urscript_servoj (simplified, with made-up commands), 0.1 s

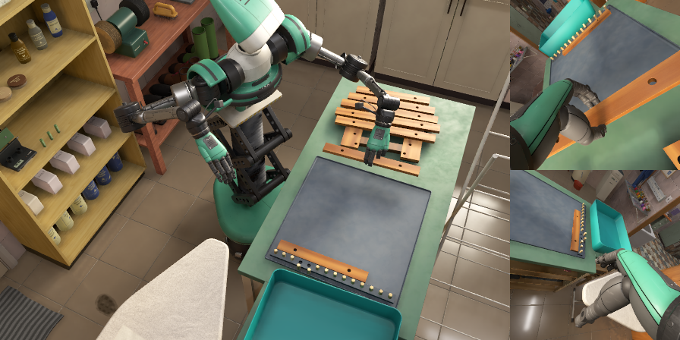R joints 106 110 -67 130 -85 82 -158, 346 -398 271, 0 0 -100, 100 0 0, 96, tips 15 -12 123, 21 106 124, 4 106 125, -12 107 122, -28 104 102. L joints 59 37 -43 86 78 -75 -32, 568 133 73, 1 -1 -100, -44 90 -1, 35, tips 15 -22 124, 24 -72 125, 7 -72 126, -10 -43 56, -22 -42 51. Torso joints 263. Base. Camera 1208 -913 1449, -51 38 -77, 66 75 -6
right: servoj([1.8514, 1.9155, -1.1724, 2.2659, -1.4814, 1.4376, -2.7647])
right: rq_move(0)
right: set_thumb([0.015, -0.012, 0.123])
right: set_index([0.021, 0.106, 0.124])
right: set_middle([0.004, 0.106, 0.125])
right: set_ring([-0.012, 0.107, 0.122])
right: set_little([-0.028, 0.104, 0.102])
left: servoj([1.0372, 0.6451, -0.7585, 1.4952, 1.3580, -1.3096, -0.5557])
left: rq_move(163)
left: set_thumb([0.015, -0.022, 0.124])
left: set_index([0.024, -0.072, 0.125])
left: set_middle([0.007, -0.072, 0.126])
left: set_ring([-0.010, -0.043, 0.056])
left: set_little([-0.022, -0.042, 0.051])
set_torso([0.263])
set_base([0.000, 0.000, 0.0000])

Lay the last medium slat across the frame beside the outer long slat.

right: servoj([1.8497, 1.9181, -1.1762, 2.2686, -1.4838, 1.4336, -2.7652])
right: set_ring([-0.013, 0.107, 0.122])
left: servoj([0.9541, 0.7911, -0.6878, 1.5784, 1.4338, -1.3142, -0.5915])
left: rq_move(201)
left: set_thumb([0.017, -0.044, 0.118])
left: set_index([0.022, -0.061, 0.123])
left: set_middle([0.006, -0.060, 0.122])
left: set_little([-0.021, -0.041, 0.051])
set_torso([0.264])
